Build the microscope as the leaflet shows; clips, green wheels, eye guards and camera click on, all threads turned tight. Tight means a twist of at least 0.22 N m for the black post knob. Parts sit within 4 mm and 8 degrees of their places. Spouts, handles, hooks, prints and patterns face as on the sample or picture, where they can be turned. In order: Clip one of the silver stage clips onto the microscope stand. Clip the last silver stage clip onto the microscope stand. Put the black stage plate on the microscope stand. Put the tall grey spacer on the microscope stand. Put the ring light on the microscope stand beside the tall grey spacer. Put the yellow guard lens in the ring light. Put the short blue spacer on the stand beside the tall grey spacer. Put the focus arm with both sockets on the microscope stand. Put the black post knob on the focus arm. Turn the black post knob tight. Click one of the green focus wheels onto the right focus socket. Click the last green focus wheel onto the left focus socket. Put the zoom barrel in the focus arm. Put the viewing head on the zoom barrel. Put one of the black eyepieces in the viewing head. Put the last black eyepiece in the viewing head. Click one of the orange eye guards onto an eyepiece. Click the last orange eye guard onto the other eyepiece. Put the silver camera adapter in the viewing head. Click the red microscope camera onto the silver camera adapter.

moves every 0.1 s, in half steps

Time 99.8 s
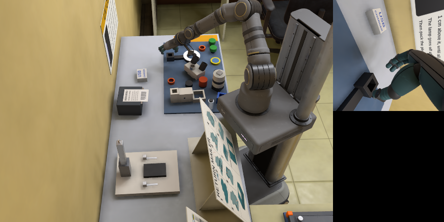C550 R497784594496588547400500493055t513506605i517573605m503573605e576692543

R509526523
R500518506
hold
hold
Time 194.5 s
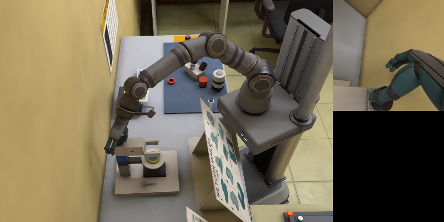C550 R453739415485599493449486415061t516499604i518572605m504572605e535688486

R463500481t499509501
R457502496t497510500
R457500517t494507500
R464502533t492505499
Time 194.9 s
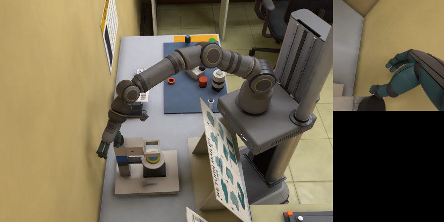C550 R447739412485599493449486415050t520509605i518572605m504572605e531695481

R482502545t491500500
R499502548t491495500
R517502543t494490500
R530502533t497487500
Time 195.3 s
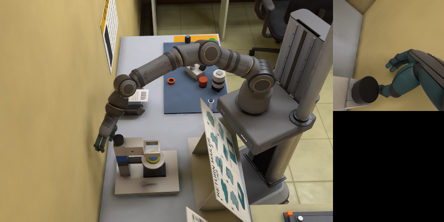C550 R444739420485599493449486415043t508517604i518572605m504572605e531694486

R539502518t501486500
R542500502t504488500
R540500486t507492500
R532500474t508496501
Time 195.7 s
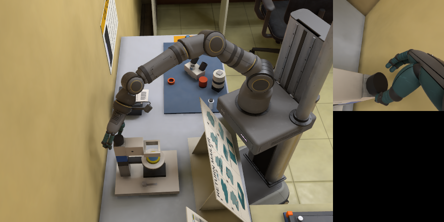C550 R451739422485599493449486415058t507502603i518572605m504572605e535688490

R517500464t508500501
R503500460t507503501
R485500463t505506501
R475500470t502507501
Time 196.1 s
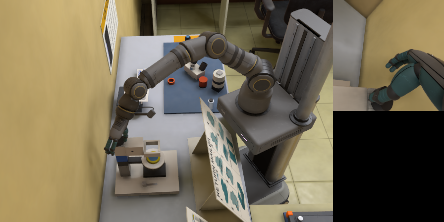C550 R453739416485599493449486415061t515499604i518572605m504572605e535688486

R463500481t499509500
R457500496t496509500
R457500517t494508500
R464502533t492504500
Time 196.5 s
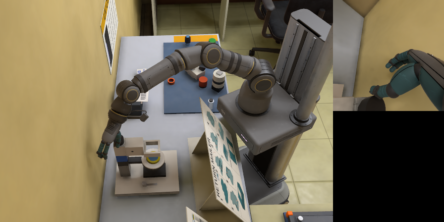C550 R446739413485599492449486415049t520510604i518572605m504572605e531695481

R480502547t491500500
R498502551t491495500
R517502545t493491500
R530502533t498488500
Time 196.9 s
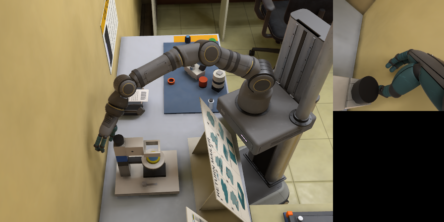C550 R444739419485599493449486415042t509517604i518572605m504572605e531694486

R539502518t501487500
R540500503t505488500
R540500486t507492500
R532500474t509496501
